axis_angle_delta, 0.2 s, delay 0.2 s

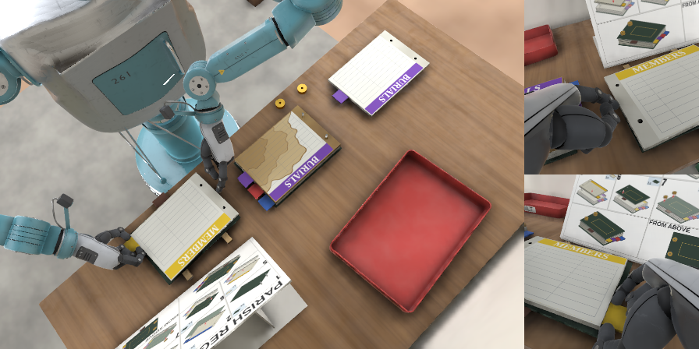R 449 -247 835, -5 56 -82, 99 11 1, 15, tips 15 26 106, 18 68 108, 6 45 62. L 415 -9 851, -8 -48 -87, -98 -13 16, 0, tips 33 -78 94, 36 -102 123, 5 -40 64. Base. Camera 806 -39 1711, -32 13 -94, 61 79 -10

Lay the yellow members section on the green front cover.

right position: 0.0 0.1 0.0; rotation: 0.25 -0.17 0.95 0.1; gripper: 0.1; thumb: 0.3 1.1 -0.4; index: 0.2 -1.0 -0.4; middle: 0.0 0.0 0.0
left position: -0.2 -0.1 0.0; rotation: -0.18 0.00 -0.98 1.5; thumb: 0.0 0.0 0.1; index: -0.1 0.1 0.0; middle: 0.0 0.0 0.0
base: 0.0 0.0 0.0
